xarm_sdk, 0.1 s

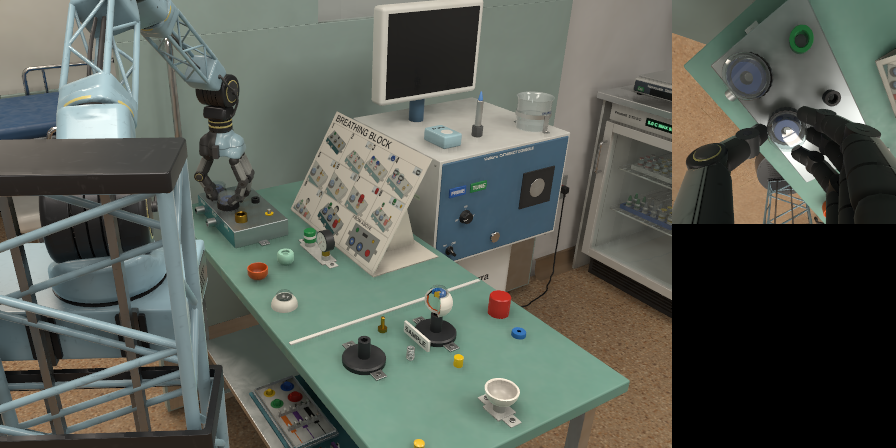R 814 -77 91, 0 0 -100, -16 -99 0, 47, tips 0 -32 176, 30 25 176, 0 38 179, -30 22 176. Base. Camera -779 -287 790, 89 -5 -45, -5 -100 0
arm.set_servo_cartesian([814.5, -76.5, 90.8, -179.9, 0.0, -9.5])
arm.set_gripper_position(265)
arm.move_thumb(0.0, -32.4, 175.7)
arm.move_index(30.3, 25.0, 176.4)
arm.move_middle(0.0, 38.3, 178.5)
arm.move_ring(-30.3, 22.3, 176.1)
base.move(0.0, 0.0, 0.0)

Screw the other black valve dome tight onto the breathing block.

arm.set_servo_cartesian([818.6, -75.0, 90.7, -179.6, -0.2, -34.9])
arm.set_gripper_position(183)
arm.move_thumb(0.0, -18.5, 171.5)
arm.move_index(30.3, 22.1, 175.7)
arm.move_middle(0.0, 18.2, 174.0)
arm.move_ring(-30.3, 22.0, 176.0)
base.move(0.2, 0.0, 0.0)
